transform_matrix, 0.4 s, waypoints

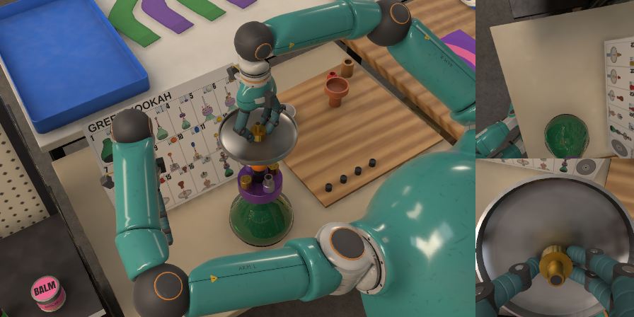R 414 148 350, 0 0 -100, 6 -100 0, 25, tips 0 -22 145, 12 20 146, -12 20 146. L 453 403 273, 0 0 -100, 93 -36 0, 126, tips 0 102 126, 12 -100 130, -12 -103 128. Base. Camera -228 661 1231, 53 -37 -76, -63 -78 -5
right matrix: 0.998 0.059 -0.005 0.414 0.059 -0.998 -0.001 0.148 -0.005 0.001 -1.000 0.350; gripper: 0.025; thumb: 0.000 -0.022 0.145; index: 0.012 0.020 0.146; middle: -0.012 0.020 0.146
left matrix: 0.359 0.933 0.003 0.453 0.933 -0.359 0.003 0.403 0.004 0.002 -1.000 0.273; gripper: 0.126; thumb: 0.000 0.102 0.126; index: 0.012 -0.100 0.130; middle: -0.012 -0.103 0.128
base: 0.000 0.000 0.000

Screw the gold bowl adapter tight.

right matrix: 0.635 -0.773 0.001 0.415 -0.773 -0.635 -0.001 0.147 0.001 -0.001 -1.000 0.350; gripper: 0.011; thumb: 0.000 -0.013 0.142; index: 0.012 0.013 0.144; middle: -0.012 0.013 0.144
left matrix: 0.358 0.934 0.006 0.453 0.934 -0.358 0.002 0.403 0.004 0.005 -1.000 0.273; thumb: 0.000 0.102 0.125; index: 0.012 -0.102 0.129
